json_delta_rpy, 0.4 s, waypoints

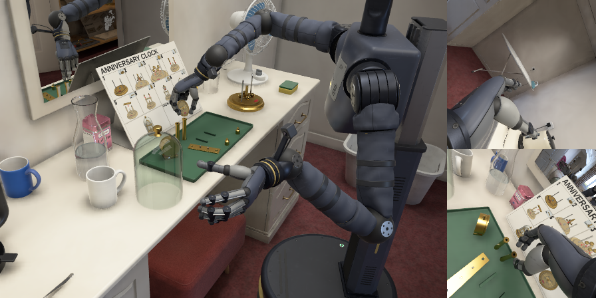R 598 -105 120, 0 0 -100, 99 17 0, 25, tips 15 27 124, 24 67 125, 6 67 125, -10 40 66, -21 39 60. L 447 562 290, 97 20 12, 19 -98 10, 96, tips 15 12 123, 21 -106 124, 4 -106 125, -13 -107 122, -28 -104 102. Camera 373 1229 762, 5 -86 -51, -99 -9 5

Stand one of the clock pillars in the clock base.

{"right": {"position": {"x": 0.0, "y": 0.2, "z": -38.4}, "thumb": {"thumb_x": -0.2, "thumb_y": 0.2, "thumb_z": 0.2}, "index": {"index_x": 0.1, "index_y": 0.2, "index_z": 0.0}, "middle": {"middle_x": 0.0, "middle_y": 0.4, "middle_z": 0.4}, "ring": {"ring_x": 0.0, "ring_y": 0.1, "ring_z": 0.4}, "little": {"little_x": 0.2, "little_y": 0.0, "little_z": 0.0}}, "left": {"position": {"x": 0.1, "y": -0.1, "z": 0.0}}}
